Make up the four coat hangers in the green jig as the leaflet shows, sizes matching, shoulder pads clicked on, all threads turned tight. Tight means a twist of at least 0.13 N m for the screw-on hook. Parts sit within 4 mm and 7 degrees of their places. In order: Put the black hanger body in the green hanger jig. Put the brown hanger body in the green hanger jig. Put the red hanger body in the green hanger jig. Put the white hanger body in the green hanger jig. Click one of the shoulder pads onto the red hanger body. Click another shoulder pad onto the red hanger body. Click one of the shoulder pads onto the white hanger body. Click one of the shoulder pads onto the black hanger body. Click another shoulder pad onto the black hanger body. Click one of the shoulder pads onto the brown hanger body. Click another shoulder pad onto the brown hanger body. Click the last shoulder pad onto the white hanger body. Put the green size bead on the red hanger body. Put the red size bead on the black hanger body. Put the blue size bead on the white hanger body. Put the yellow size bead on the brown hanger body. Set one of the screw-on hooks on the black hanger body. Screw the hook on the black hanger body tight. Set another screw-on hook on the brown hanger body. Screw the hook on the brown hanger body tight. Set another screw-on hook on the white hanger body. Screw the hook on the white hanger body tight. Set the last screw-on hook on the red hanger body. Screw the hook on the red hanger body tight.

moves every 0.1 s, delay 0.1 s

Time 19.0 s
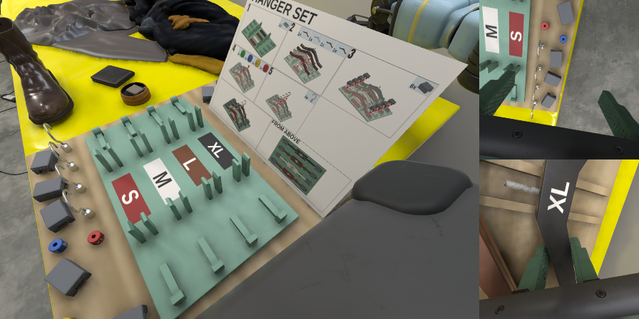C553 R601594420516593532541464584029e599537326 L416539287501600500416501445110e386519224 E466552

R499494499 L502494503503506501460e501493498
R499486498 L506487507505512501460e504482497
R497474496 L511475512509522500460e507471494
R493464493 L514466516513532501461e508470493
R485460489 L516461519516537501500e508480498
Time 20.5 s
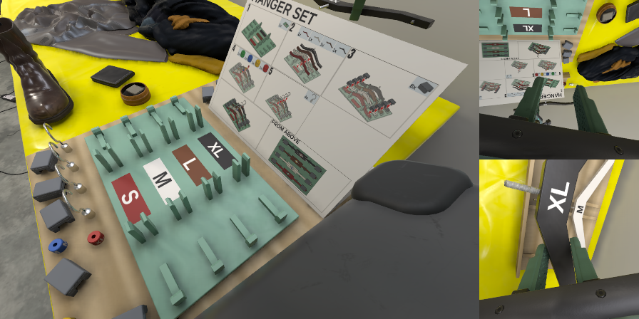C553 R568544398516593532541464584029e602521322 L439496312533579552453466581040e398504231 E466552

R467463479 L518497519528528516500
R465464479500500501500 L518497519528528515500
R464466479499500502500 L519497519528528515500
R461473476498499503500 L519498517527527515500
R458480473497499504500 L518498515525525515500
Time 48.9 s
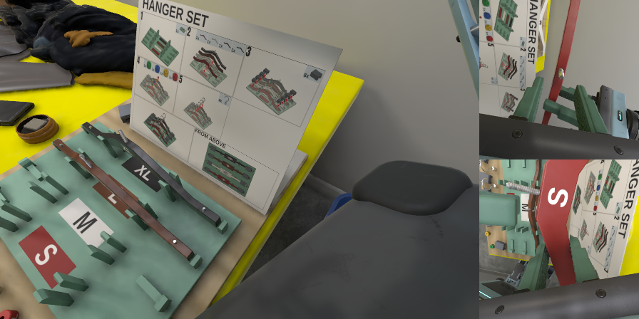C553 R468502333474596491532517593029e543493319 L454497338556546569533411533040e402517242 E466552

L506508517
L506506511
hold
L501501501
hold
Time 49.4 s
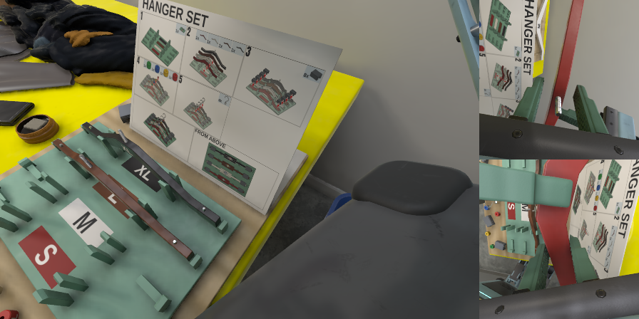C553 R468502333474596491532517593029e543493319 L456500344556546569533411533040e405518245 E466552

L500500500500500500460
hold
hold
hold
hold
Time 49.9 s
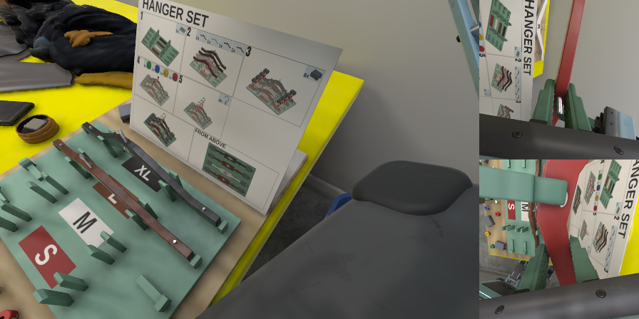C553 R468502333474596491532517593029e543493319 L456500344556546569533411533013e405518245 E466552

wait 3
B500500505
B500500518
B500500536
B500500551
B500500559
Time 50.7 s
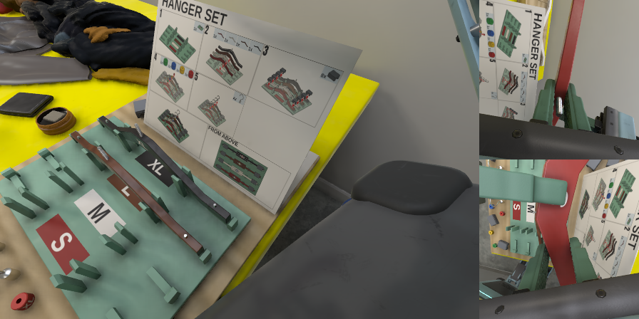C553 R468502333474596491532517593029e543493319 L456501344556546569533411533013e405518245 E466552

B500500559
B500500552
B500500538
B500500519
hold
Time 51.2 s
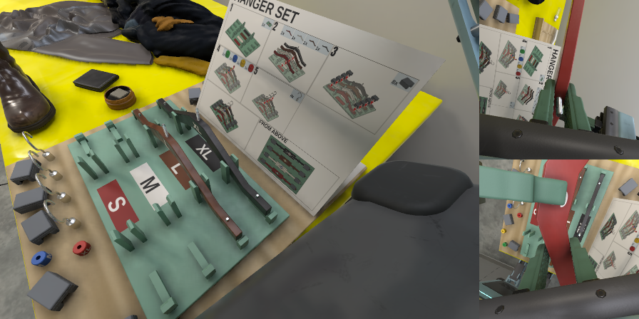C553 R468502333474596491532517593029e544493319 L456500344556546569532411532013e405518246 E466552

hold
L501500500
L500500499500500500500
hold
hold
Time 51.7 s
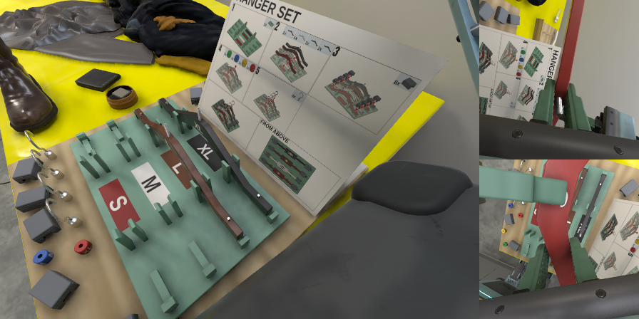C553 R468502333474596491532517593029e543493319 L456501344556546569533411532013e405518245 E466552

hold
R500500500500500500517 L500500500
hold
hold
hold
R501498500
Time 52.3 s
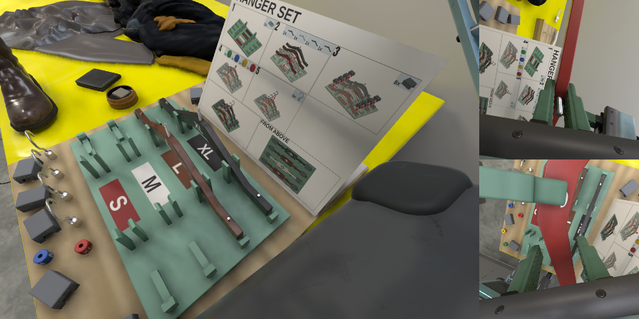C553 R468502333474596491532517593046e543493319 L456501344556546569533411533013e405518245 E466552

R503491501
R506483503 L500501499
R512478507501500499500 L499504496499500502500
R520480512502501498500 L497509492496500504500
R530493520504501496500 L494516485492501508500
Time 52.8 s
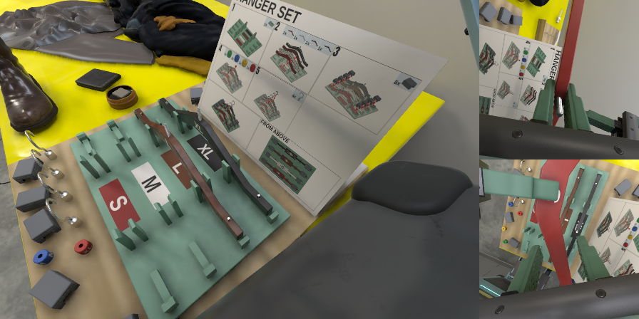C553 R472495335475596492532516593046e542490316 L456502343555548569535412534013e404518245 E466552

R538508528506501495500 L493523478490501511500
R542517532507501494500 L492527475488501513500
R544520533507502493500 L491529473487502514500
R543521532507502493500 L490528473487502514500
R543521532508501493500e533509507 L490528472487502514500e494493491
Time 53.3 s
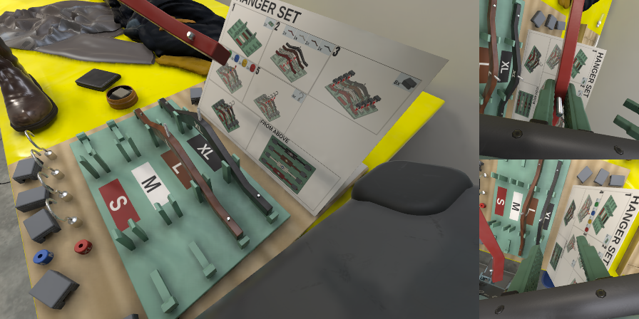C553 R495502352486599505536500593046e558494321 L451517329541574553555433550013e400516240 E466552

R543521532508501493500e532509505 L490528472487502514500e495492492
R544520532507502493500e530511505 L490527472487501514500
R544520533507502493500e528512504 L490527472487501514500
R543520533507501493500 L490527473487502514500
R543520532507501493500 L489527472486502514500
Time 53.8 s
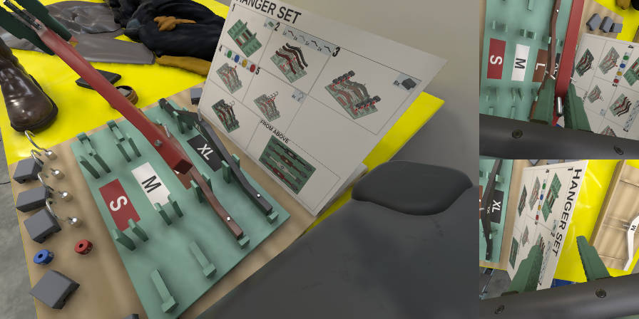C553 R517512368498598517537485592046e572498323 L446531316522591535570460560013e398513237 E466552

R543520532508502494500 L489526472487501514500
R544520532508502494500 L490526473487501513500
R543521532507501493500 L491528474488501513500
R541524531506501494500 L492532479490501510500e497504499
R539527529505501496500 L494538486493501507500e495510499
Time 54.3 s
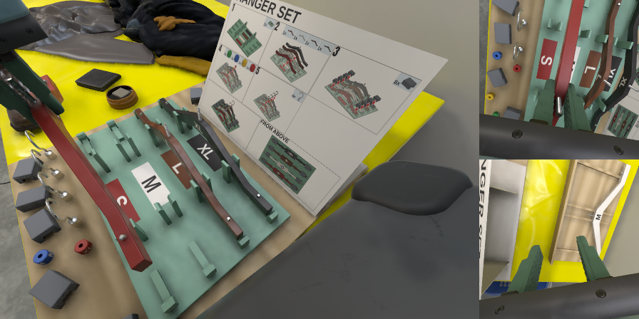C553 R542525387511595531537467587046e587508324 L440548301497599511577495563013e396514235 E466552

R536532526503501497500 L497543493496501504500e494516500
R534537524 L499543498
R532538523 L500532500
R532540522 L500520500
R532539522e513515498 L500508500
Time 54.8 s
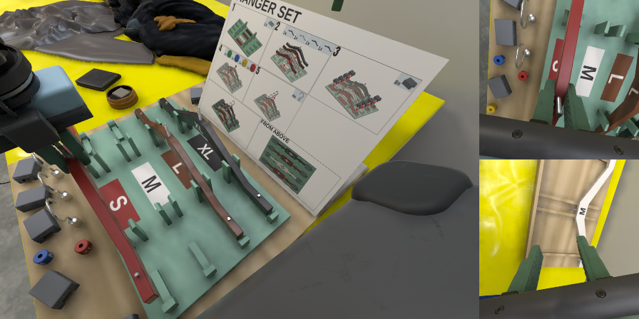C553 R560544400513593533537464586046e597518324 L440566299494599508578500563013e394522236 E466552

R532539522e510514499 L500502500
R532539522e508514499
R533540522
R532539522
R532539521
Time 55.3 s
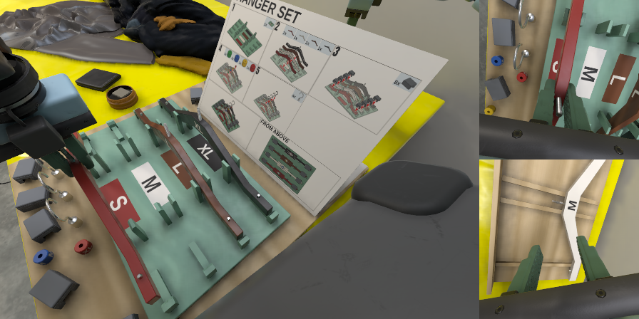C553 R578565413513594533537465586046e600526324 L439567299494600508578500563013e393523236 E466552

R531538521
R527534519
R520525514
R512515508
R505506504
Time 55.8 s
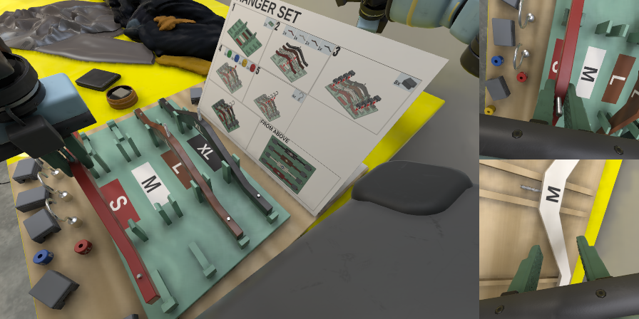C553 R590581421513594533537465586046e596532327 L439567299494600508578500563013e393523235 E466552

hold
R500500500
hold
hold
R500505500 L501504501498500499500
R500512501 L502509502496500497500
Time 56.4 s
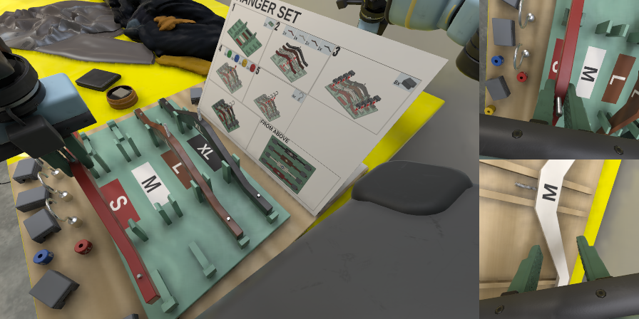C553 R590582422513593533537464586046e595532327 L439567299494600508578500563013e393523236 E466552

R501520502500501500500 L502514502
R501523503 L501515502
R501523502 L500513501
R501519502 L500510501
R501515502 L499507502
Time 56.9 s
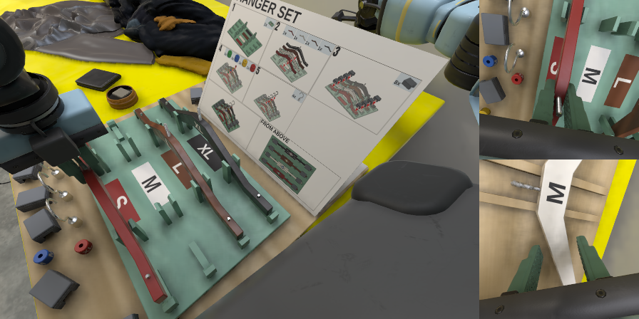C553 R591593423513593533538464585046e594536328 L440574300496600504578500563013e394527237 E466552

R501510501 L498504503500500500500
R501505500 L498503502
R501504501500500499500 L500504501501500501500
L501505500502500502500
L501505500
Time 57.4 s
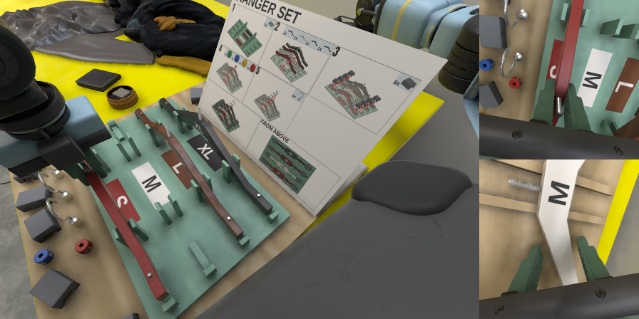C553 R591595423513593533538464585046e593538329 L440577300495600505578500563013e394528238 E466552

L501504500501500501500
L501504500501500501500
hold
hold
R501504501500500499460 L500501500500500500523
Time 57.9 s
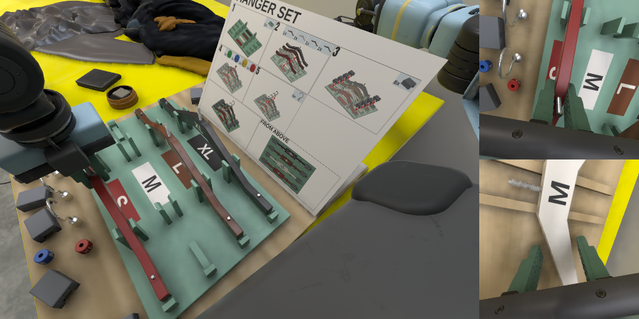C553 R591595423513593533538464585045e593538329 L440578300493599508578500563013e393529237 E466552

R501504501500500499460
R501502501501500500463
hold
R501501500 L500499500
R500495500 L500492500
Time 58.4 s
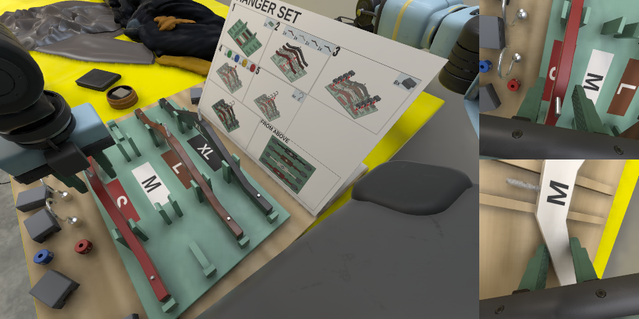C553 R591596423513593533538464585029e593538329 L440578300493599508578500563036e393529237 E466552

R499487498 L500482501500500500504e502488500
R496472495 L502468502501500499500e502481499
R493462492 L503458503503499496500e503481496
R485457488 L505454507507499492500e500484495
R478459483 L507456512510499489500e498489494
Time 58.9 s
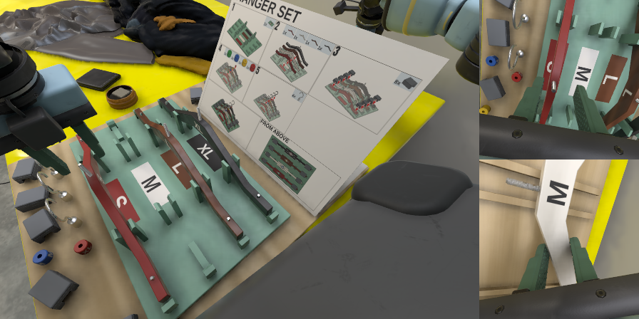C553 R589583420513593533538464585029e596534327 L441563301497599511577495564040e394522236 E466552

R472458480 L509456516512499487500e497491493
R469459478 L510457516513498486500e497494494
R467460478 L510457517513498485500e497495494
R466460478e498481497 L510457517514499485500
R466459478e494480499 L510456517514499486500
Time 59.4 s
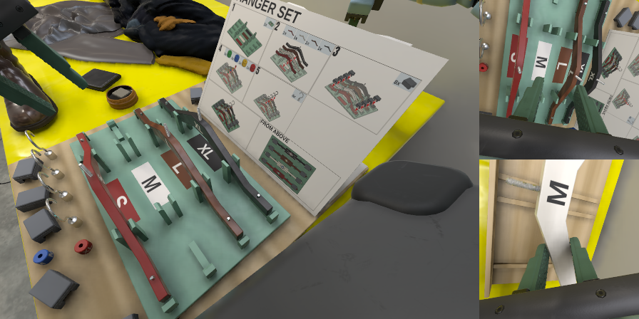C553 R573561409514593534538464585029e601526324 L446539310521592533570462561040e393518233 E466552

R467459477 L510455516514498486500
R466459477 L510455517514498485500
R467459478 L509455517513499485500
R466459478 L509455517513499485500
R466461477 L509455516514498485500e503496503
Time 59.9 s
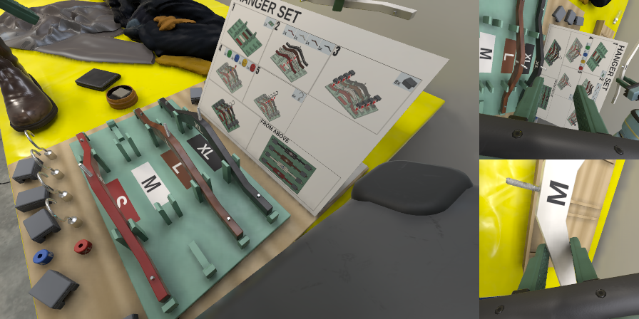C553 R556539397514593533537464585029e596516324 L451515318543572554554431549040e393516233 E466552

R465465475499500502500 L509456515513498486500e503497502
R463470473498500503500 L508458514513499487500e504497504
R459477471496499504500 L506468511510499490500
R456483468495498506500 L504479507506499493500
R454485467495498506500 L502490504503499496500
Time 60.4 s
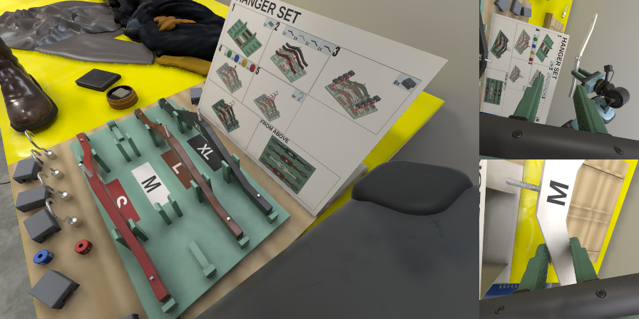C553 R533522380508596529538471588029e584506324 L455493326555547569533412534040e395515235 E466552

R455485467495498506500e479486499
R454485466494498507500
R454485466494499507500 L499500499
R455486467494499506500
R455486467495498506500
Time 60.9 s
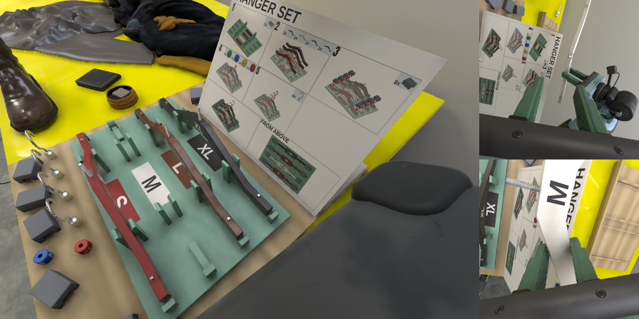C553 R511515364497598520538483591029e574500324 L455492326555546569532411533040e395515235 E466552

R454485466495498507500
R454484466494498507500
R454484467494499506500e471487491
R455485467495499506500
R456485467495498507500
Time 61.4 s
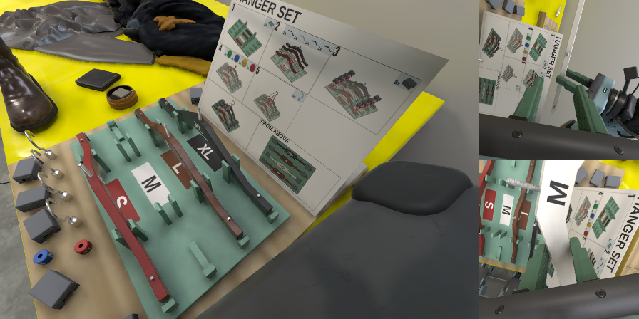C553 R486507345486599509537497593029e558495322 L455492326555546569532411533040e395515235 E466552

R459486469495498506500
R469490477496499505500
R479493485
R491497493499500502500
hold
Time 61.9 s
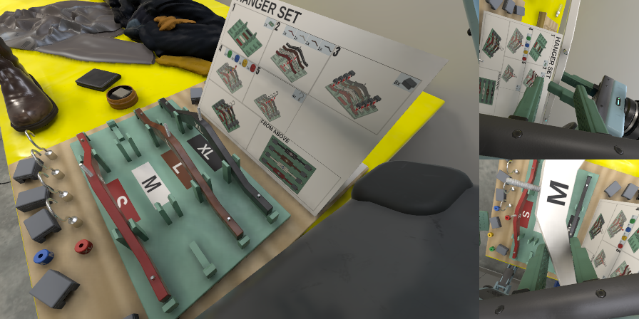C553 R469502333478598502534506594029e545491318 L455493326555546569532411533040e395515235 E466552

hold
hold
R500499500 L500504500502501499500
L499509499503501498500
L498512499503501498500
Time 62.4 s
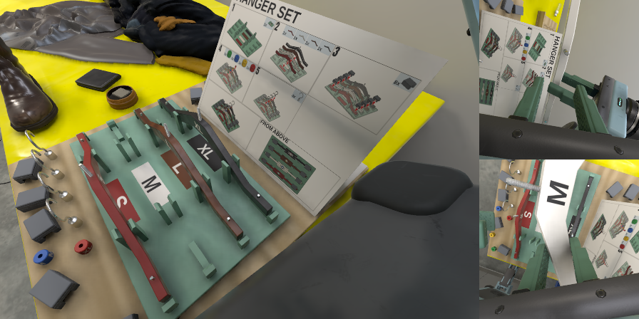C553 R469501333477597501534507594029e544491318 L455494326556544570532410531040e395516235 E466552

L499510499503500498500
L500506499
hold
hold
hold
L499502508501501499500
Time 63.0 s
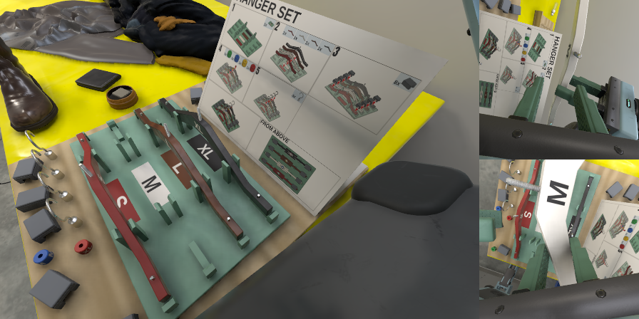C553 R469501333478597501534507594029e544491318 L454497326557541571530409528040e392521233 E466552

L498503517502501498500
L497505527503500496500
L497505532504499495500
L500507531503500495500
L504507525502500497500
